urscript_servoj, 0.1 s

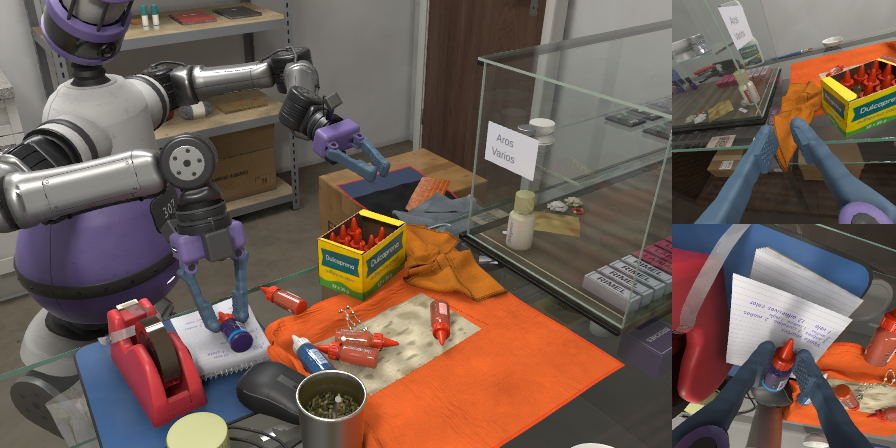R joints 132 67 -119 94 -91 92 -112, 506 -492 49, 22 -22 -95, 71 70 0, 22. L joints 99 11 -91 86 -144 45 69, 640 -112 105, 79 -53 -29, -56 -83 0, 16. Torso joints 113. Camera 806 -1128 564, -20 85 -48, 97 22 -1
servoj([2.3051, 1.1688, -2.0763, 1.6384, -1.5895, 1.6142, -1.9621]) # right
rq_move(200) # right
servoj([1.7317, 0.1947, -1.5809, 1.5038, -2.5211, 0.7797, 1.2041]) # left
rq_move(214) # left
set_torso([0.113])

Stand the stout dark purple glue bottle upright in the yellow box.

servoj([2.3391, 1.1500, -2.0928, 1.6451, -1.5677, 1.6263, -1.9457]) # right
rq_move(225) # right
servoj([1.7277, 0.1953, -1.5817, 1.5055, -2.5272, 0.7795, 1.2074]) # left
set_torso([0.115])
